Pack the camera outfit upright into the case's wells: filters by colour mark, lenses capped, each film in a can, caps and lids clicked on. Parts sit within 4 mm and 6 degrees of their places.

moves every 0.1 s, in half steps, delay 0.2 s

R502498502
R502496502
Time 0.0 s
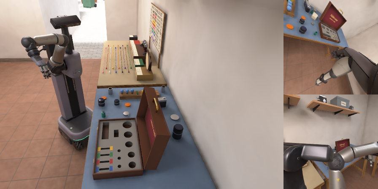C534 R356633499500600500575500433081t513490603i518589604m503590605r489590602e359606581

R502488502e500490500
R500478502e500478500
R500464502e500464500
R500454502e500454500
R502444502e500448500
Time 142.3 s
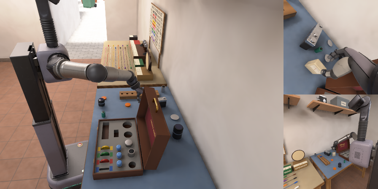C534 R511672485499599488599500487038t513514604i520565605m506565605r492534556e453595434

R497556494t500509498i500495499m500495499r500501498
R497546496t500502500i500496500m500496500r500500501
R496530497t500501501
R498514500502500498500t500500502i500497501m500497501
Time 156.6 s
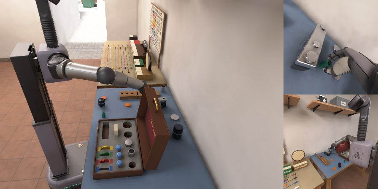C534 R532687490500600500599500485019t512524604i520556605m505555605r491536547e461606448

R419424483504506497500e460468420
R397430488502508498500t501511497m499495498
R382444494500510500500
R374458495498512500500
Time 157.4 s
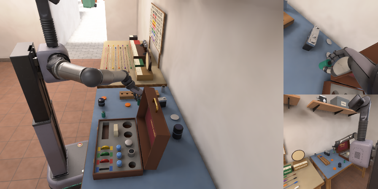C534 R502669485503600502597498476018t512524604i520556606m505554605r491536547e449597427

R444498388495510495500
R466500378495508495500
R484502373495508493500
R495502370495508493500e367584456
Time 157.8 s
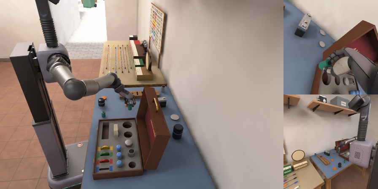C534 R489668468505600499595495470018t512524604i520556606m505554605r491536547e433605411

R505502370497506494500
R509502370495506493500
R513504371497506492500
R515504371495506491500
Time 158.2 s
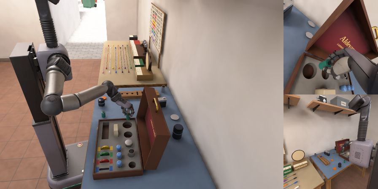C534 R489668445509600497594491466018t512524604i520556606m505554605r491536547e410620402

R517504371497506492500
R519504371497506492500
R519504371497506492500e467512504
R518504375495504491500
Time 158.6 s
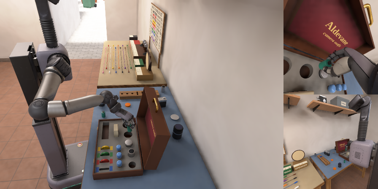C534 R492669422513599495592486464018t512524604i520556606m505554605r491536547e396625401

R512504391497504492500
R506506412497502494500
R501504446499502496500
R499500474
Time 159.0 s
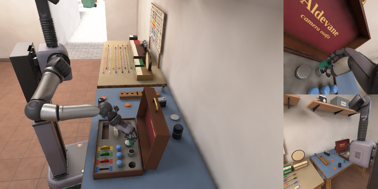C534 R495670401518598493590481461018t512524604i520556606m505554605r491536547e391626402

hold
R500498502
hold
hold
hold
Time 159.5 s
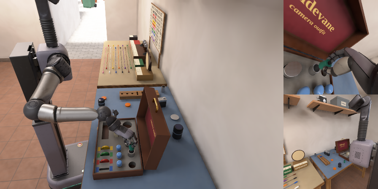C534 R495670396519598492590480461018t512524604i520556606m505554605r491536547e390626402

R501498504
R503500504
hold
R501500504
Ri499493498m501496499
hold
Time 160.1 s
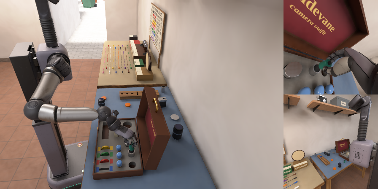C534 R495671396519598492590480461018t512524604i520556606m505554605r491536547e391626402

hold
R498514502503498496500
R498528502505498495500
R498532502
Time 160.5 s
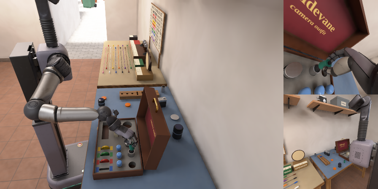C534 R495671396519598492590480461018t512524604i520556605m506555605r491536547e391626402

R498520502
R496510503
R491504505
R495504505503500508500
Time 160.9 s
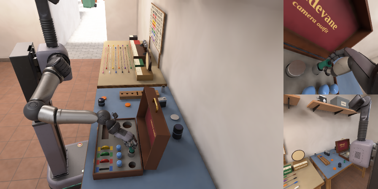C534 R495675396521598495590478461018t512524604i520555605m506555605r491536547e390627402

R502506502506500515500
R512512498511500526500e545476492
R517520496512500528500e555474493
R515522496511500524500e549482496
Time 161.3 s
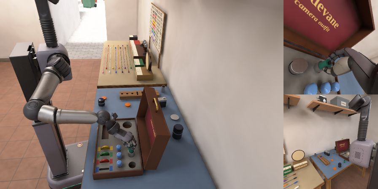C534 R494676396518598496590482461018t512524604i520555605m506555605r491536547e391626402

R508520499506500515500
R502512500503500508500
hold
R500500502
